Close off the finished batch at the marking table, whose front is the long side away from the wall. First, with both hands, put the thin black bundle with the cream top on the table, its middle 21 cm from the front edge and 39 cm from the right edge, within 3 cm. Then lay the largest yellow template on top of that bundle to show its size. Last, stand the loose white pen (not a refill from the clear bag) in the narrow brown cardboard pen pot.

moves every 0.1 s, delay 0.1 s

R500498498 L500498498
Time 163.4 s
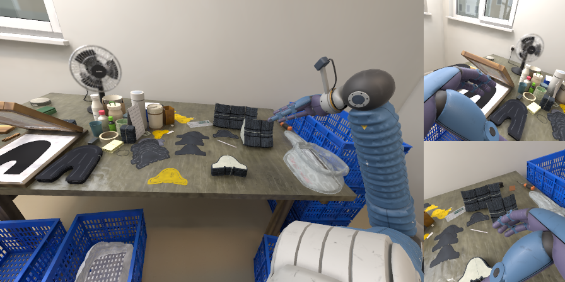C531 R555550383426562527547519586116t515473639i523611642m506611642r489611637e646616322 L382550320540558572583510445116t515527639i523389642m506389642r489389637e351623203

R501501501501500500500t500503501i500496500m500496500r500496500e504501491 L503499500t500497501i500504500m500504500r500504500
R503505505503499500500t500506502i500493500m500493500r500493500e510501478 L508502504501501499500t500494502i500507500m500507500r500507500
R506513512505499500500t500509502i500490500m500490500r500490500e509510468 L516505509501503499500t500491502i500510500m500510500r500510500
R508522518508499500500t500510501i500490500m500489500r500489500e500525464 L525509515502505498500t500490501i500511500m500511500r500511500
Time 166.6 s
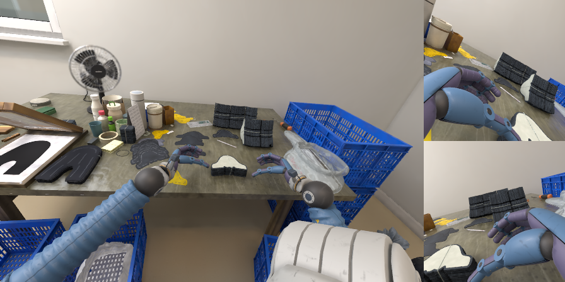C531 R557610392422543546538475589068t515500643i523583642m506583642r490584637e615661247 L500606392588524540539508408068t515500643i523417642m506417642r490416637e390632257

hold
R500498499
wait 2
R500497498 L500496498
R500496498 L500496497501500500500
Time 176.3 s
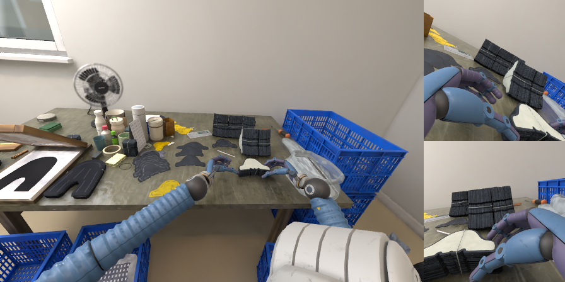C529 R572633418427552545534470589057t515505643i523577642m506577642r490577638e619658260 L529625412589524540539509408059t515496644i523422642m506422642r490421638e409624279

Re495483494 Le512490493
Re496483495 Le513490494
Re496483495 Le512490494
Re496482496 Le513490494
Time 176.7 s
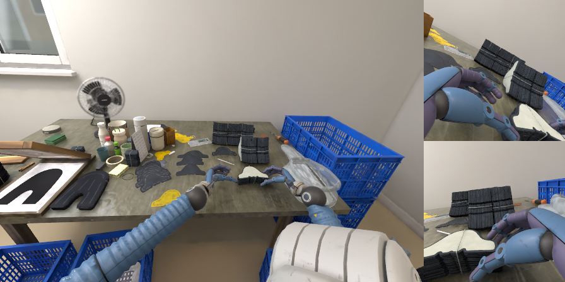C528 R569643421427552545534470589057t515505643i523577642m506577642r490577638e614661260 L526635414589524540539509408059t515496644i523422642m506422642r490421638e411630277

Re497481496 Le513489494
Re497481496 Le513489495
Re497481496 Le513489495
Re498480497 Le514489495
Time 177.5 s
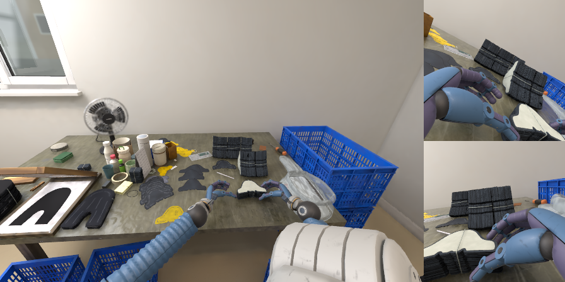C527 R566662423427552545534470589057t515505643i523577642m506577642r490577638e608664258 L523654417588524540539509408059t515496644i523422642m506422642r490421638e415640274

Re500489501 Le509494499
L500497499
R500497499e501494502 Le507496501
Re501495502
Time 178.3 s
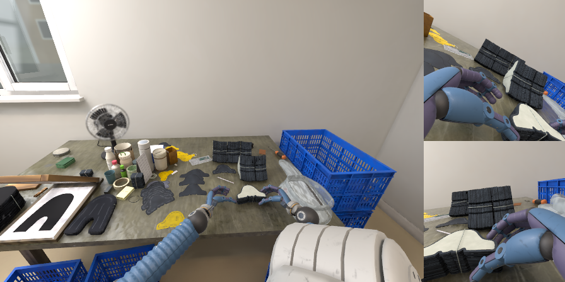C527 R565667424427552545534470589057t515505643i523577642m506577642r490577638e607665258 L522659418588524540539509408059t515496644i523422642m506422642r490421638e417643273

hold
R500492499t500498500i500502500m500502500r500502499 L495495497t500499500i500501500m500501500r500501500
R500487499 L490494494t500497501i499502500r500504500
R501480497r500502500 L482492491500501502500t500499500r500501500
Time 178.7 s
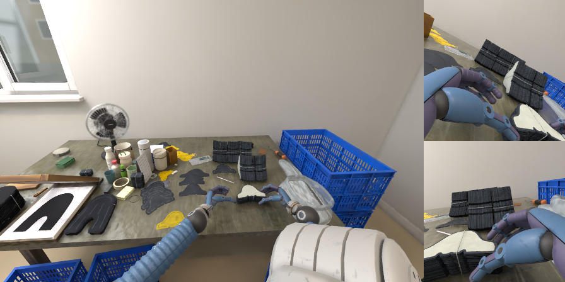C527 R565665424427552545534470589059t515504643i523579642m506578642r490579637e608665258 L520658417588524540539509408057t515495644i523423642m506422642r490423638e414642272

R502474493t500502500i500498500m500498500r500498500 L476491490501502504500t500497500i500504500m500504500r500504500
R504472485499501501500t500506501i500494500m500494500r500494500e519485493 L471488490503504508500t500494500i500507500m500508500r500506500
R505474476497501502500t500509501i500490500m500491500r500491500e525479483 L470488490503505511500t500490500i500510500m500510500r500510500
R505481465496502503500t500511501i500489500m500489500r500489500e527473471 L471486492504507514500t500489501i500511500m500511500r500511500
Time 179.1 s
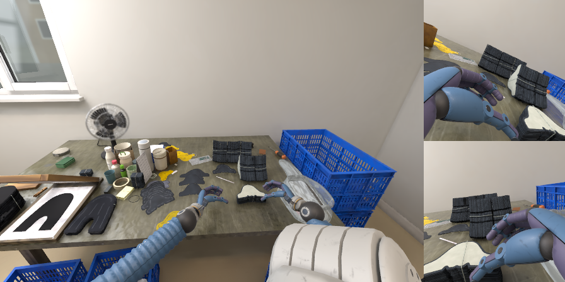C527 R567655418427552545535472589050t515509644i523573642m506573642r490574637e614660254 L509655413587533537533516407043t515488644i523430642m506430642r490430638e399632273

R503489456495503504500t500511500i500489500m500489500r500489500e514479460 L473487494505508516500t500494500i500505500m500505500r500505500
R499496451492504505500t500510500i500495500m500495500r500495500e495490455 L473487495505508517500t499495500i500505500m500505500r500505500
R495500450490504506500t500504500i500495500m500495500r500495500e481498455 L473487494505508517500t499500500i500501500m500501500
R492503452488505508500i500499500m500499500e475501457 L473487495505509517500t500495500i500504499m500502499
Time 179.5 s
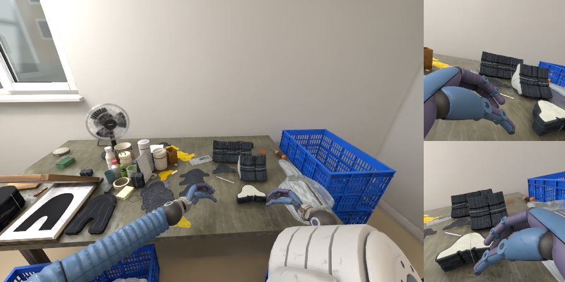C527 R567653399426552543542485590028t515521644i523564642m506564642r490564637e612655236 L497651411581550530518529406028t515481644i523438642m506437642r490437638e384610278

R490506454487506509500t500504500i500496499m500497499e473502459 L474488494505509518500t500499500i500501500m500501500
R489508455486507509500t500501500i500499500m500499500e483493461 L475489494505508518500t500497500i500501500
R488509457485507510500t500503500i500498499e503478463 L476491494504508517500t500493500i500504499m500503499
R486509462485507510500t500499500i500500501e514471470 L477495494504508517500t500499500i500501500m501500500
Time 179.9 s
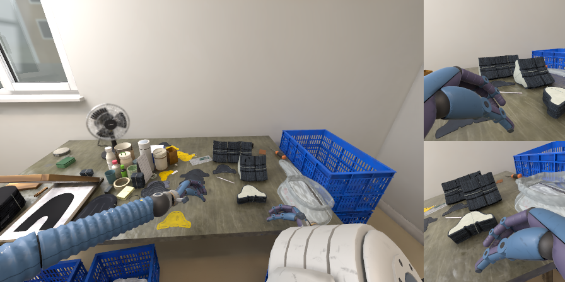C527 R563657380424550541552509585024t515522645i523561642m506561642r490562637e606652218 L486649409569568526498537407023t515477644i523440642m506438642r490438638e376587282

R484510468485506510500e515475479 L479498494505508517500t500501500i500499500m500501500
R482512476485506509500e514482490 L480502494505508517500
R480514483485507509500e515487499 L480505494505508518500
R479514488485507509500i500500499e516491507 L480505494505508518500
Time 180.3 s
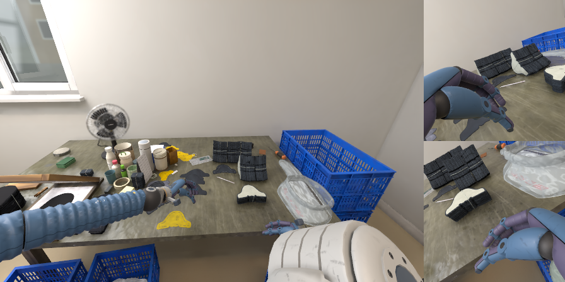C527 R555662370421548538557535574024t515522644i523561643m506561642r490562637e610644212 L476651407553581524477541412024t515478644i523439642m506439642r490438638e374570284

R478514491485507509500e510499510 L481505494505508517500
R477514492485507510500e503506511 L481506494504508517500
R477514492486507510500 L481506494504508517500
R477512492486506509500 L481507494504507516500
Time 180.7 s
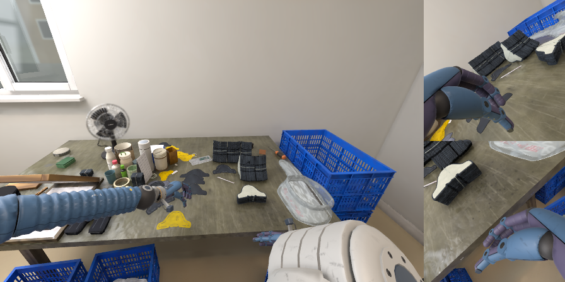C527 R545669366418544537557558558024t515522644i523561642m506561642r490562637e610646215 L467655404534591525457538418024t515478644i523439642m506439642r490438638e375558285

R475509493485506509500 L481509494504506514500
R473505496485507509500 L482512495503505510500
R473503498485507509500e495517522 L484515495502504507500
R472501498485507509500e515506529 L486515497
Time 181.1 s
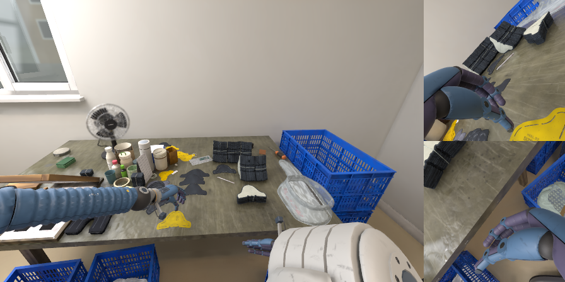C527 R534672365416541537553576537024t515522644i523561642m506561642r490562637e604654221 L458661403521594527445534424024t515478644i523439642m506439642r490438638e376555285

R472500498485507509500e527499535 L489513498
R472499499485507510500e528497538 L492509498
R471499499485506510500e527497540 L495504498
R471499498485506509500e525496542 L498501498
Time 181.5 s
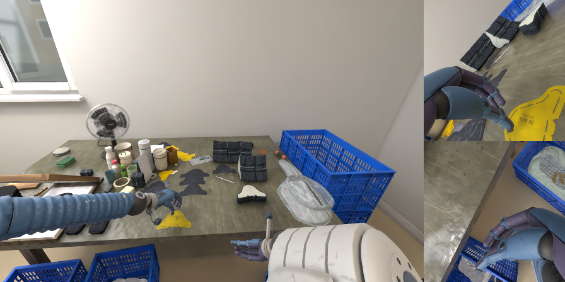C527 R521673364415537537544589514024t515522644i523561642m506561642r490562637e615654235 L454666402520594527445534424024t515478644i523439642m506439642r490438638e374559284

R471499498486507509500e520499541
R469499499487506508500e503509534
R466499500489505507500e484521527
R465498502492504506500 L500497499
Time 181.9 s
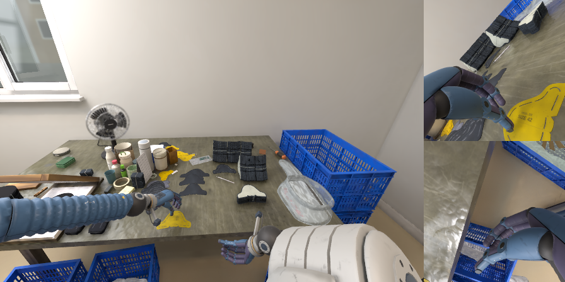C527 R508673364414534539533594492024t515522644i523561642m506561642r490562637e616657249 L454666402520594527445534424024t515478644i523439642m506439642r490438638e373559284

R468499502495502504500
R475498501497501502500
R484497501
R492498500
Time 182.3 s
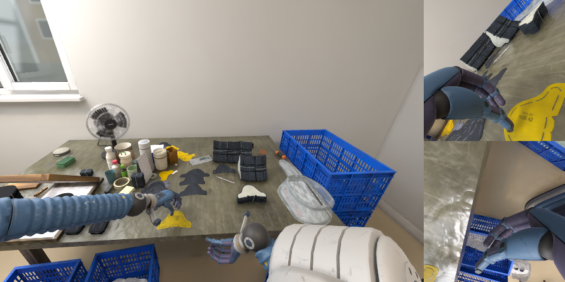C527 R497673365414532539529595487024t515522644i523561642m506561642r490562637e608665255 L455666402520594527445534424024t515478644i523439642m506439642r490438638e374559284

hold
hold
hold
L500499499
L500501499
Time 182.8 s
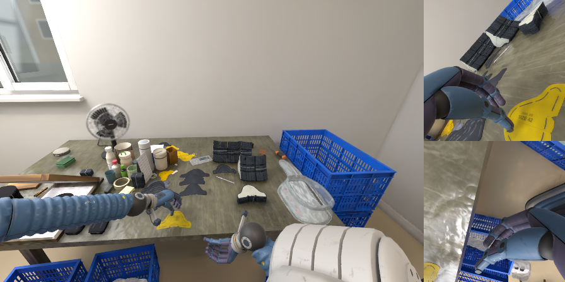C527 R496673365414532539530595487024t515522644i523561642m506561642r490562637e608665255 L454666402520594527445534424024t515478644i523439642m506439642r490438638e374560284

L500503499
R500498499 L500504499
L500504499
L500503499
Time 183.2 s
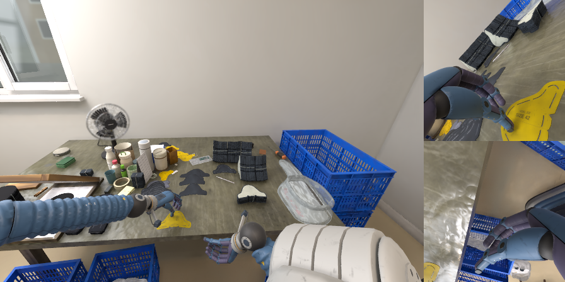C527 R497673365414532539530595487024t515522644i523561642m506561642r490562637e608665256 L455669402520594527445534424024t515478644i523439642m506439642r490438638e374562284

L500503498
L500504498
L500498499
hold
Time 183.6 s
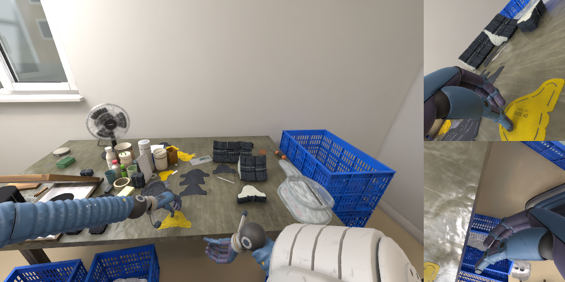C527 R496673366414532539530595487024t515522644i523561642m506561642r490562637e608665256 L454669402520594527444534424023t515477644i523439642m506439642r490438638e374562284

hold
hold
L500498498
hold
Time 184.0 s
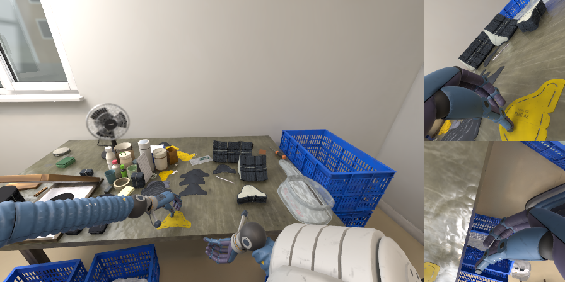C527 R496673365414532539530595487024t515522644i523561642m506561642r490562637e608665256 L454669402520594527445534424024t515478644i523439642m506439642r490438638e374562284

hold
hold
L501499497
L503499495
L506499491
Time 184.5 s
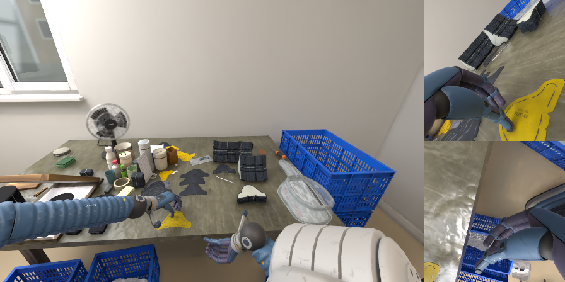C527 R496673365414532539530595487024t515522644i523561642m506561642r490562637e608665256 L455669402520594527445534424023t514478644i523439642m506439642r490438638e374562284

L510499486t501501500
L513499481
L514499479
L514499479
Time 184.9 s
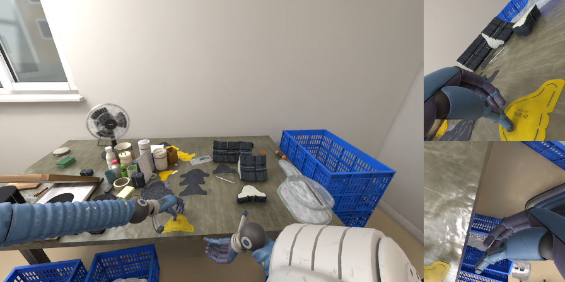C527 R496673365414532539530595487024t515522644i523561642m506561642r490562637e608665256 L460669395520594527445534424024t515478644i523439642m506439642r490438638e373560283

L514499479t501502500e497503498
L514499479e496506497
L514499480500500500500e497505497
L512499484e498506498
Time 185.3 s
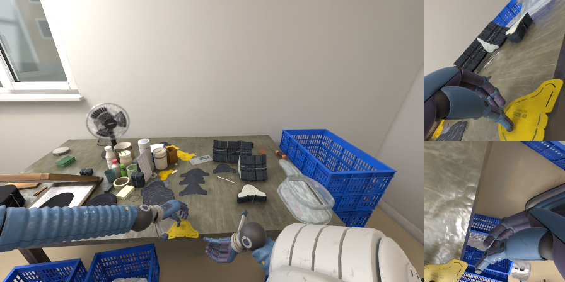C527 R496673366414532539530595487024t515522644i523561642m506561642r490562637e608665256 L466669387520594527445534424024t515478644i523439642m506439642r490438638e371560281

L509499488e498507498
L505500492t499500500e499507499
L502499496t501501500
hold
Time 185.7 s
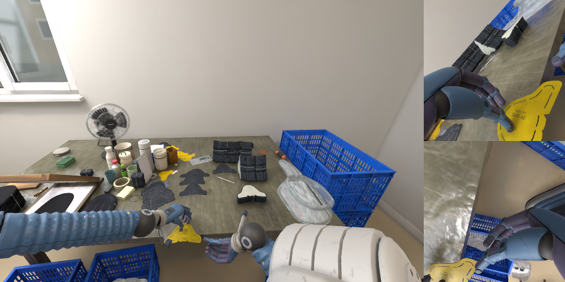C527 R496673366414532539530595487024t515522644i523561642m506561642r490562637e608665256 L468669384520594527444534424024t515478644i523439642m506439642r490438638e369562280

L500499499
hold
hold
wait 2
R497498500t500503500i500497500m500496500r500497500
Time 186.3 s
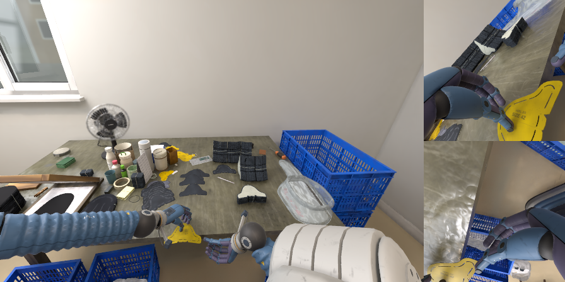C527 R496673366414532539530595487024t515522644i523561642m506561642r490562637e608665256 L468669384520594527445534424024t515478644i523439642m506439642r490438638e369562280

R492498502t500505500i500496500m500495500r500496500
R486499505500501500500t500501500i500501500m500499500r500496500 Lt500502500
R483500506t500505500i500498499m500499499
R483499506t500501500i500499500m500499500
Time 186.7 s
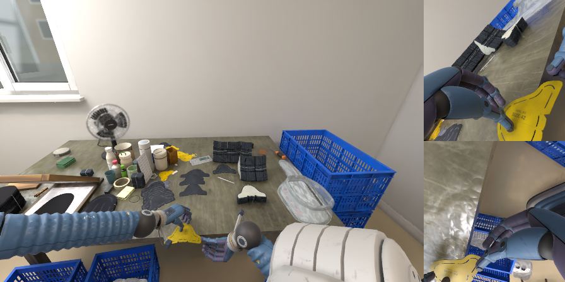C527 R491674368414532540529595486019t515525645i523559642m506558642r490557637e603668260 L468669384520594527445534424024t515478644i523439642m506439642r490438638e369562280

R485498506i500499500m500499500
R489498504t500505500i500498500m500498500
R494499502t500500499i500500501m500499500
Rt500502500i500499500
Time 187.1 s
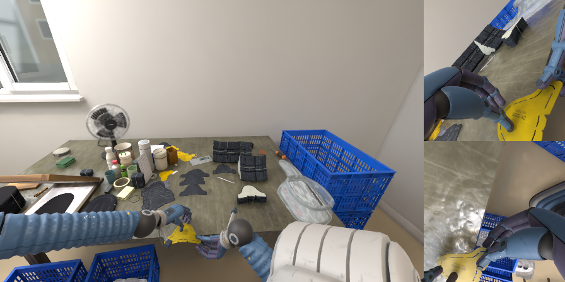C527 R487674370414533540529595486012t515529644i523557642m506556642r490557637e600671264 L468669384520594527445534424024t515478644i523439642m506439642r490438638e370561280

R499498499t500498500
Rt500502500i500498500m500498500r500499500
Rt500504499i500496500m500495500r500495500
Ri500496500m500495500
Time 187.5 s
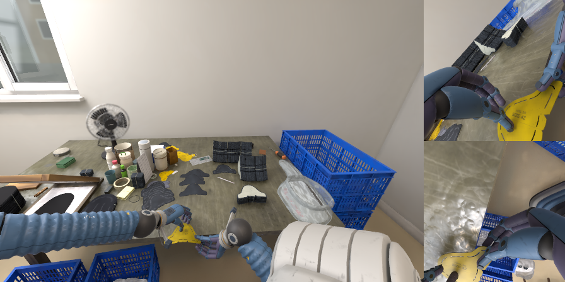C527 R486674370414532540529595486010t515530644i523555642m506554642r490556637e600671264 L468669384520594527445534424024t515478644i523439642m506439642r490438638e370562280

Rt500505499i500495500m500495500r500495500
Rt500505499i500496500m500499500r500495500
Rt500504499i500495500m500500499r500495500
Rt500501500i500499499m500499499r500495500
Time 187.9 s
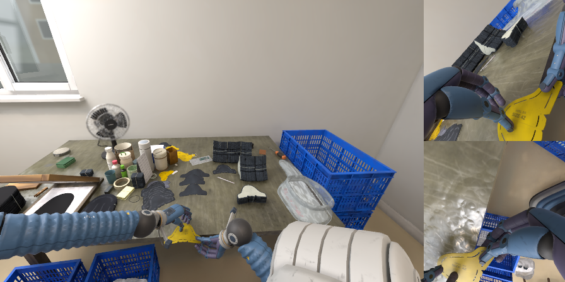C527 R486674370414533540529595486000t515537643i523551643m506552643r490549637e600671264 L468669384520594527445534424024t515478644i523439642m506439642r490438638e370562280

Rt500504500i499497498m500496499
Rt500508499i499495497m500495498
Rt501511499i499494497 Lt500502500
Rt501510499i499494498
Rt501510499m500495498r500499500 L500498499
Ri498494498 L499493499
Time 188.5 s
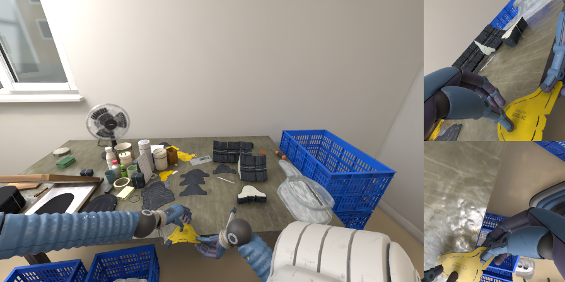C527 R486674370414532540529595486000t515538643i523551642m506551642r490546637e600671264 L468669384520594527445534424024t515478644i523439642m506439642r490438638e370561280

L497485500t500502500e497496498
R500497499e498502500 L492475500t500501500e493488494
R501496499 L486469498t500502500i500498500m500497500r500497500e490482491
R502490500e500498501 L477463496t500505500i500494500m500493500r500494500e485474486
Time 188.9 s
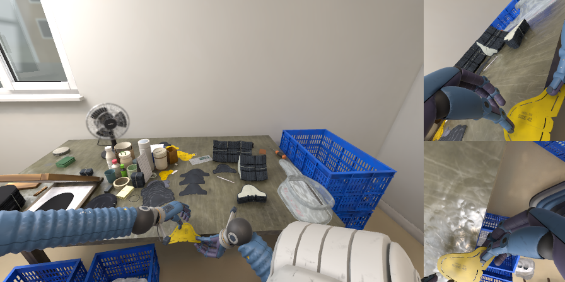C527 R486673370414532540529595486000t515538643i522550642m507551642r490545637e599671264 L466662384520594527445534424026t515480644i523439642m506439642r490438638e366555277

R504488500e502499506 L468467491t500508499i500491500m500490500r500491500e483473482
R509480504 L459470489t500510499i500490500m500490500r500490500
R516476509500501500500 L453475487
R524476514 L452478486
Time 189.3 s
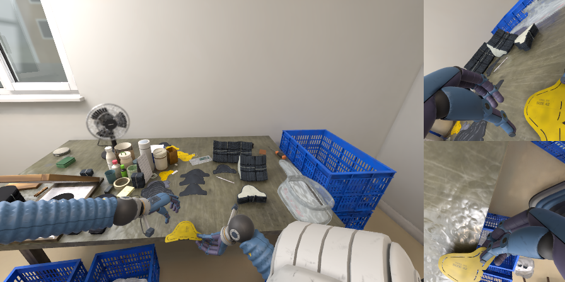C527 R489667372414533540530595486000t515538643i522550642m507551642r490545637e602670268 L451649381520594528445534424044t515487644i523428642m506428642r490428638e357544267

R531478518500502500500 L454480486t500503500
R537482520500503500500 L462483488
R541485521501505500500e513491500 L472487491
R545489522501507500500e511492494 L483492494
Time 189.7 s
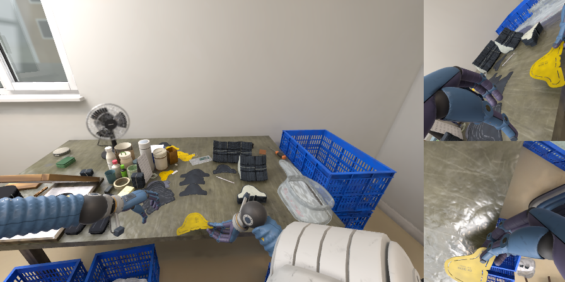C527 R503659380416533543529594485000t515538643i522550642m507551642r490545637e609666271 L434642376520594528445534424050t515491644i523427642m506426642r490426638e351536257

R546492521500507500500e511492493 L491494497
R547493522500507500500e511492494
R547493522501508500500e510493495 L500498499
R546494522501508500500e509494497
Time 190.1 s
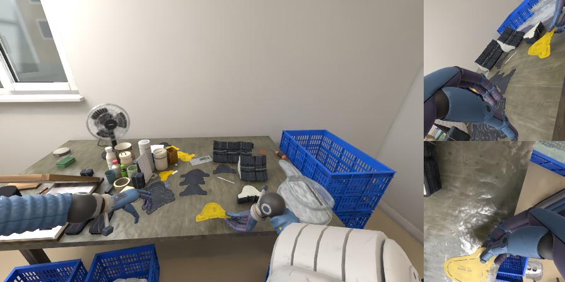C527 R523656390420533551527594482000t515538643i522550642m507551642r490545637e614662269 L430641375520594527445534424050t515491644i523427642m506426642r490426638e350535256

R545496523500508500500e508495501
R543497524500507500500e506495504
R541498525500507500500
R540500527501507500500
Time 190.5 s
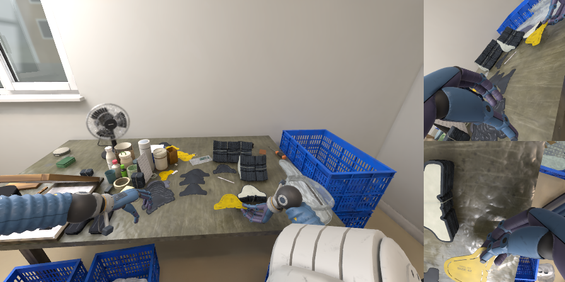C527 R543655401426533559525595479000t515538643i522550642m507551642r490545637e617660270 L430641375520594527445534424050t515491644i523427642m506426642r490426638e350534256

R539501527501506500500
R535501523500506500500
R530500520500505500500e501499510
R521500514500504499500
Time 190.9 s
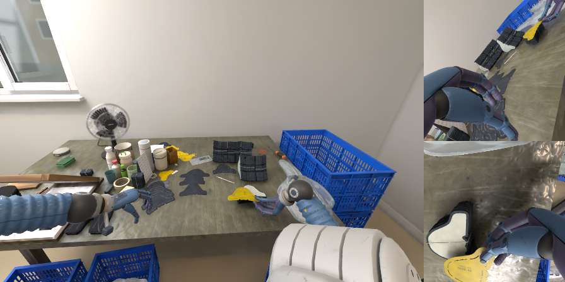C527 R558656413431532565523595477000t515538643i522550642m507551642r490545637e619658273 L430641375520594527445534424050t515491644i523427642m506426642r490426638e350535255

R513499508
R506499503501502500500
R502498500
hold
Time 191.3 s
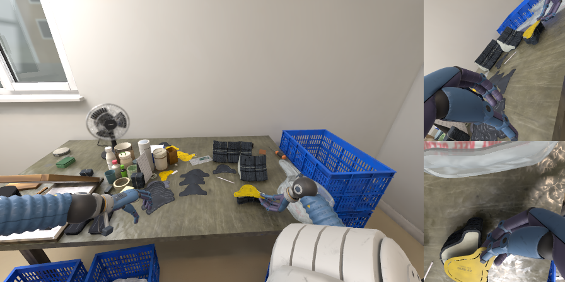C527 R563657416433532567523595477000t515538643i522550642m507551642r490545637e619658274 L430641375520594527445534424050t515491644i523427642m506426642r490426638e350535255

hold
R500499499500502500500
R501501498500505500500
R501503497500508500500
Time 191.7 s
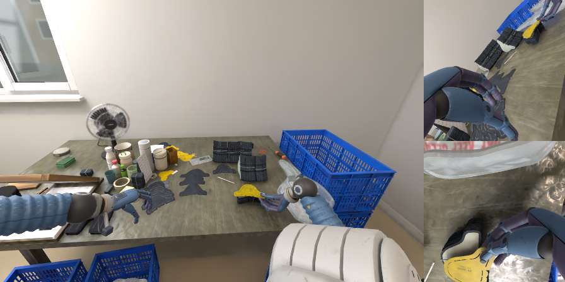C527 R564657417435532569522595477000t515538643i522550642m507551642r490545637e618659273 L430641375520594527445534424050t515491644i523427642m506426642r490426638e350535255

R501505497499510500500
R500506498499509500500
R500506499500506500500
R500504499
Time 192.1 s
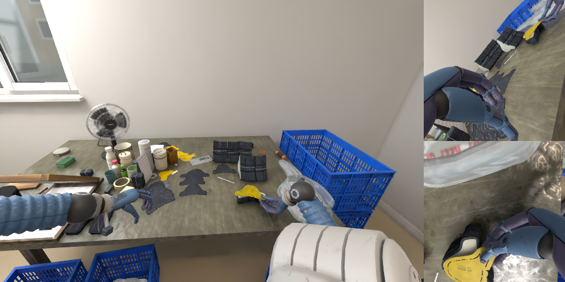C527 R565660417444533576519594473000t515538643i522550642m507551642r490545637e614662271 L430641375520594527445534424050t515491644i523427642m506426642r490426638e350535256

R501503499t502507499i500496498m499496498
Rt501502500i500499500m500499500
Rt500499500i500501500m500501500
R500498498r500501500
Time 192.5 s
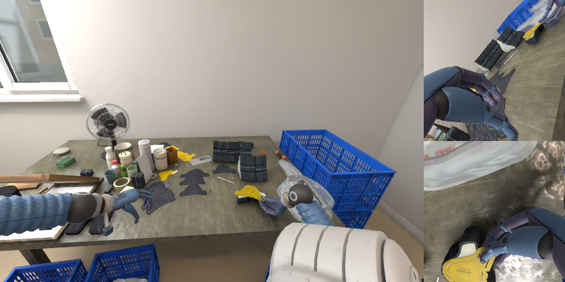C527 R565662417445533577519595473000t515537643i523551642m506551643r490545637e614662270 L430641375520594527445534424050t515491644i523427642m506426642r490426638e350535256

Ri500501499r500502500
Rt500499501i500501500m500501500r500503500
Rt500497501i500503500m500503500r500504500
Rt500491501i500506500m500506500r500508500
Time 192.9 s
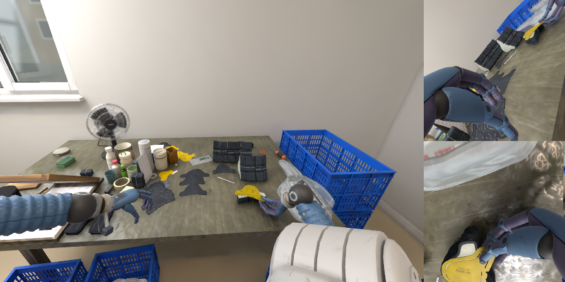C527 R565662416445533577519594473002t515536644i523553642m507552643r490547637e614662270 L430641375520594527445534424050t515491644i523427642m506426642r490426638e350535256

Rt500491500i500504500m500504499r500508500
Rt500494500m500501500
Ri500499500r500503500
Ri500498500
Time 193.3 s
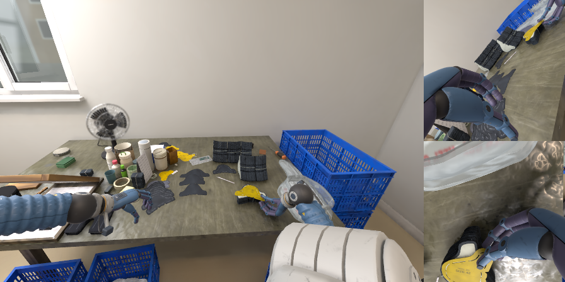C527 R565662416445533577519594473014t515527644i523557642m507556643r490556637e614662270 L430641375520594527445534424050t515491644i523427642m506426642r490426638e350535256

hold
hold
R501498496
R502498493
R504497488
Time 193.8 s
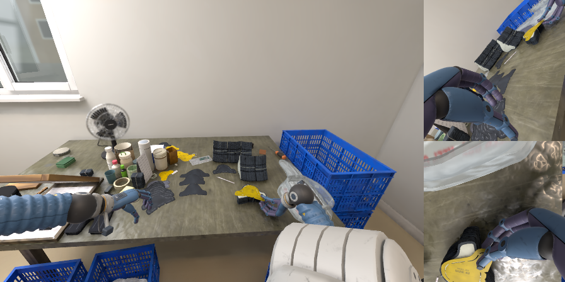C527 R565662415445533577519594473014t515527644i523555642m507556643r490556637e614662269 L430641375520594527445534424050t515491644i523427642m506426642r490426638e350535255

R506494485501499499500t500499500i500502500m499501499r500502500
R507488484504497498500t500495500i500505500m499505499r500505500
R507482484507494496500i500505500r500505500
R505475488512490494500m500504500e508492484
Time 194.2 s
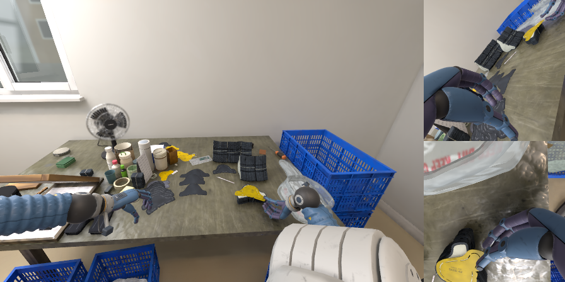C527 R568658409443531576523595479021t515524644i523560642m506560642r490560637e617659262 L430641375520594527445534424050t515491644i523427642m506426642r490426638e350535256

R503470494516486493500e510491487
R500472502519483491500
R497476508521482490500
R493484512523481490500
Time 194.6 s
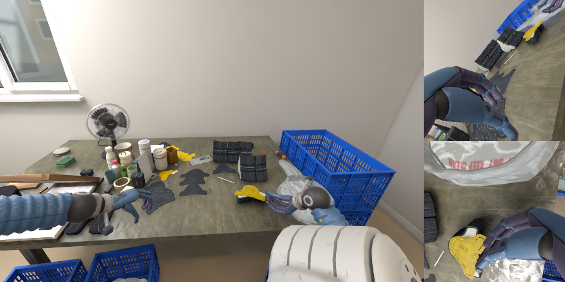C527 R567646410429520567536593511023t515523644i523561642m506561642r490562637e622655258 L430641375520594527445534424050t515491644i523427642m506426642r490426638e350534256

R490491515523481489500
R489494517523481489500
R488494519523481489500
R488494519524481489500
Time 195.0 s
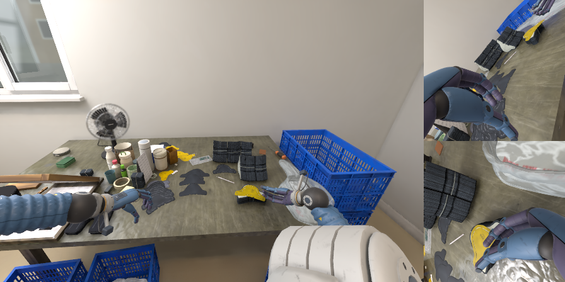C527 R561643416414513550541575551023t515523644i523561642m506561642r490562637e626652262 L430641375520594527445534424050t515491644i523427642m506426642r490426638e350534256

R488494519524481489500
R488494519523481489500e514488526
R487493519523480489500e512489530
R487493519523480489500e507493533
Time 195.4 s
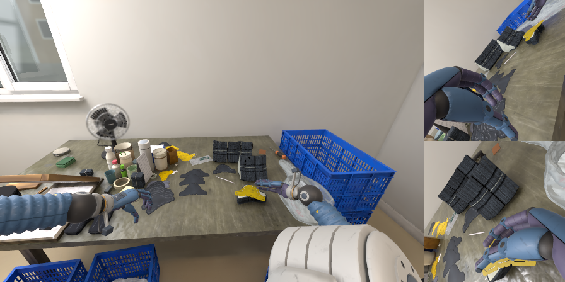C527 R555641424405514528531546583023t515523644i523561642m506561642r490562637e631646272 L430641375520594527445534424050t515491644i523427642m506426642r490426638e350534255

R487493519523481489500e500499535
R487492518523481489500e492507536
R486491518522481489500
R484492519519484487500
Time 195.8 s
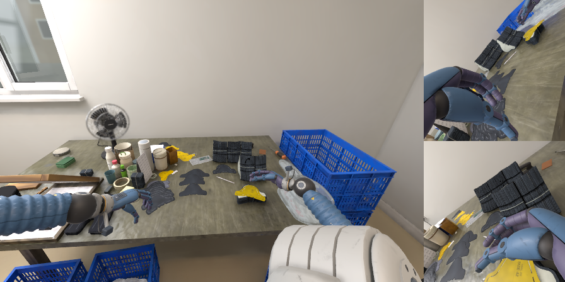C527 R550640431403524506509512599023t515523644i523561642m506561642r490562637e629648287 L430641375520594527445534424050t515491644i523427642m506426642r490426638e350534255

R483494520514488484500
R481496521507494480500
R479498522501501477500
R475500523495506475500e523451550
